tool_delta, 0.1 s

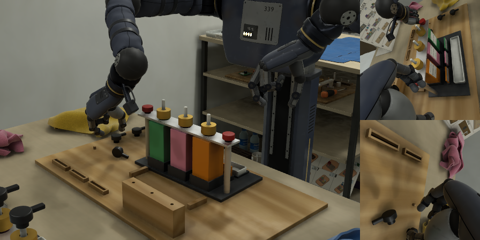R -173 487 1233, 17 82 54, -97 23 -4, 22, tips 15 21 124, 15 72 125, 6 44 74, -10 40 66, -22 39 59. L 202 344 1037, 0 100 0, 95 0 -31, 42, tips 15 -18 124, 24 -75 125, 6 -75 125, -10 -40 66, -21 -39 60. Base. Camera 1371, 0 35 94, 100 0 0

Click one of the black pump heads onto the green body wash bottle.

R513498514518500523501t500499500i500500500m500500501r499500500l500500501 L500500500500500500499t500500500i500500500m500500500r500500500l500500500
